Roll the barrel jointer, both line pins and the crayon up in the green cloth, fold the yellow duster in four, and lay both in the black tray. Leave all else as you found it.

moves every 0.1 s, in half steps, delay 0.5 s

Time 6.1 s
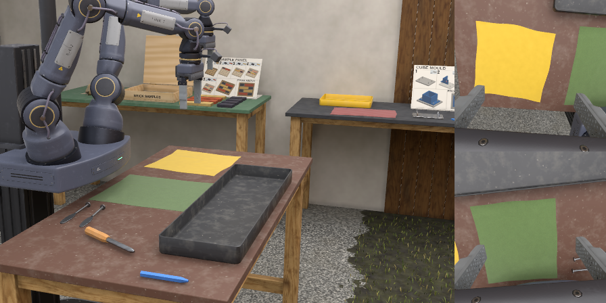C514 R468573681499600499470499405110e398496650 L476556781499600500469500405110e397491776

hold
R478518473500504500493 L498518487500516500491
R458538446500510500486 L500540478500532500483
R450544433501512498500 L501550473500538500500
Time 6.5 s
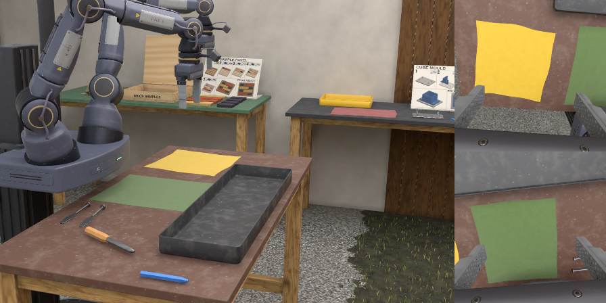C514 R468573681500600500470499405110e398496650 L475556781500600500469500405110e397491776

R450544433500512500479 L499548472501540498480
R450544435500510500500 L500548475501540498500
R450546435500510500492 L500550475500540500491
R450546435500512500500 L501548473500538500500
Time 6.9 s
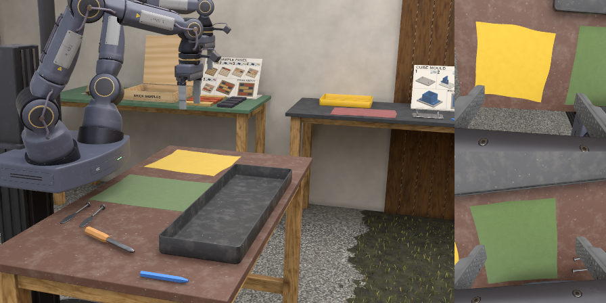C514 R466574680499600499469499405110e397496649 L476558781500600500465500406110e398491776

R452544436500512500493 L501546473500538500492
R452544436500512500500 L500548475500538500500
R452544436500510500493 L500548475498538499491
R450544435500510500500 L500548475498538499500
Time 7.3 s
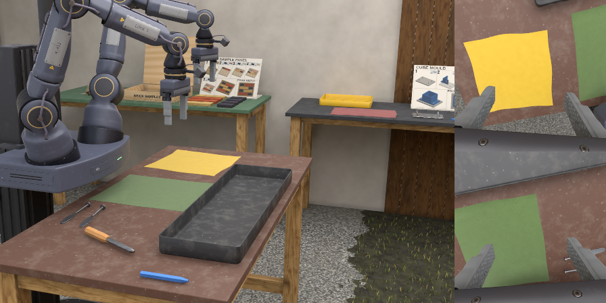C514 R456584666500600500461500408089e389493642 L476569775500600500440500420084e400492776

R450544435500512500493 L500548475501538498491
R452544436500512500500 L500546475501538498500
R452544436498510499495 L500548475500538500494
R452544436498510499500 L501548476500538500500
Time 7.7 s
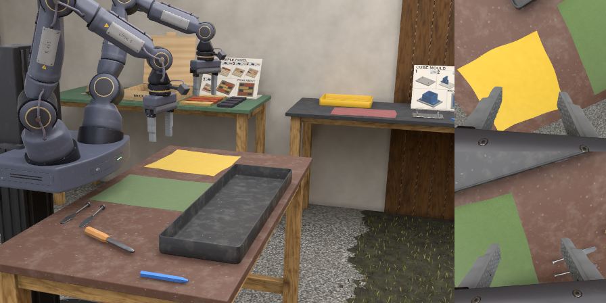C514 R446594652500600500453500412074e383492636 L477580770499600500420500441067e404492776

R451544438500512500500 L501548476500538500500
R450544435500512500500 L500548475498538499500
R454542437500510500500 L500548475498536499500
R452544436500510500500 L501548476501538498500
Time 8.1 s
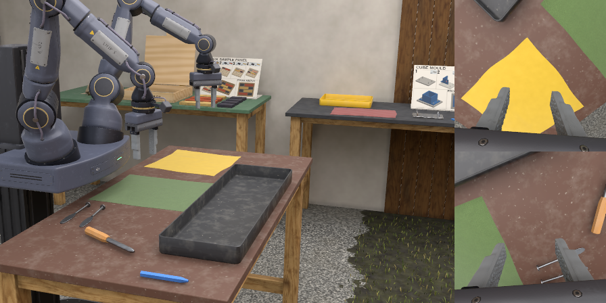C514 R436604638500600500446500416060e379492631 L477590765500600500406500466049e410493776

R452544436498512499500 L501548476501538498500
R452544436498512499500 L500548475500538500500
R454542442499510502500 L499546477500536500500
R469526464 L499526486500522500500
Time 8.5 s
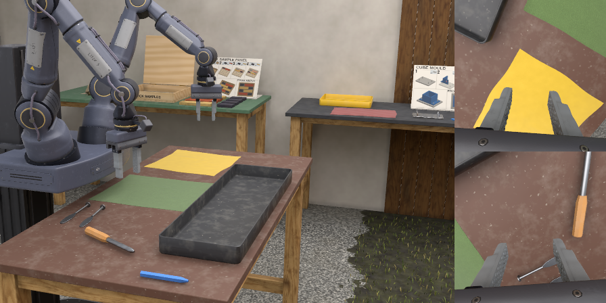C514 R426614625500600500439500421055e378493626 L478601759500600500400500494043e417496775

L499508497
L499498502
R499498502
hold
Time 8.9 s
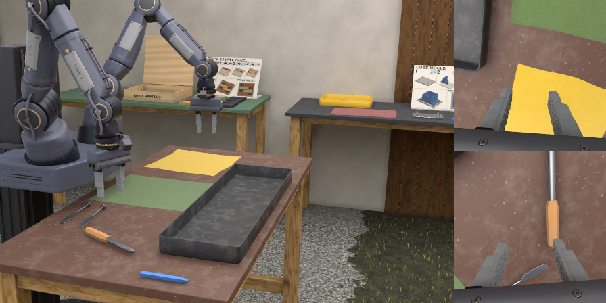C514 R416624611500600500433500426055e380496621 L478612754500600500403500522043e426499775

hold
L497498501
hold
L497498501
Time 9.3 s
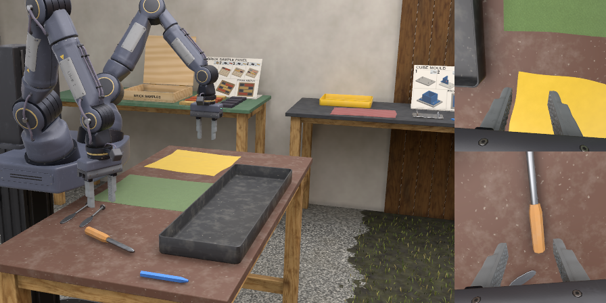C514 R412627607500600500431500427055e381497618 L478616752500600500405500532043e429501774

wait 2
R501536485
R503570472
R504586475500498500500
R503576486
R498564495
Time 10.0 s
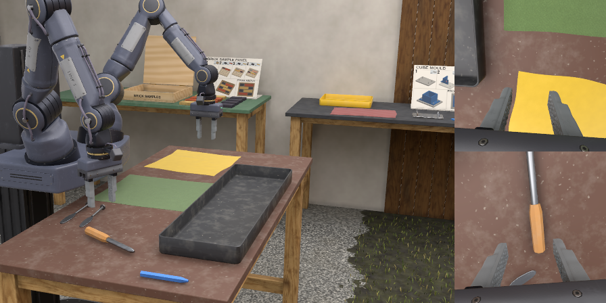C514 R412627607500600500431500427055e382497618 L478616752500600500405500532043e428501774

R496546498
R498530499 L497498501
R500516500
R499510502
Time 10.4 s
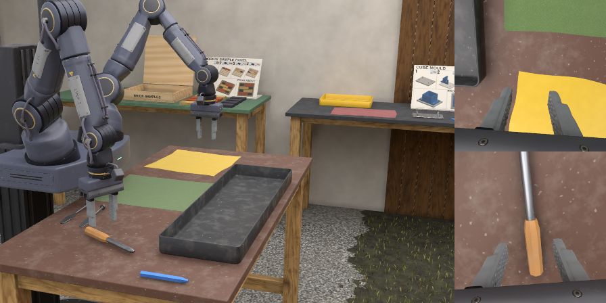C514 R413639603499600500432500427055e393505612 L479616752500600500405500532043e428501774

R497506501
R497504501
hold
hold
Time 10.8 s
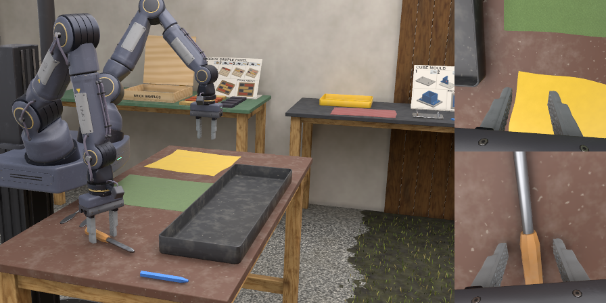C514 R413650602499600500432500427055e401514607 L478616752500600500405500532043e428500774

R498500499500500500460
R498498499500500500460
R500498500500500500460
R499500502
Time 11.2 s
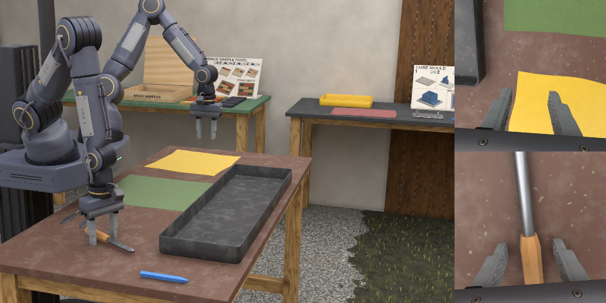C514 R413652602500600500432500427055e403516606 L478615752500600500405500532043e428500774

hold
R497498501500500500460
hold
R498500499
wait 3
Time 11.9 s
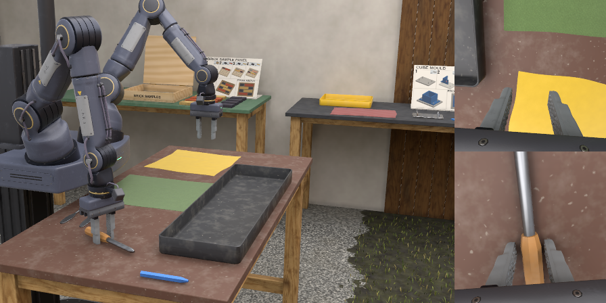C514 R413652602500600500432500427027e402516606 L478615752500600500405500532043e428500774

hold
R499454502
R499410506498498499500
R501404519499484497500
R505428530500470500500
R510450541502462501500
R512468554500462500500
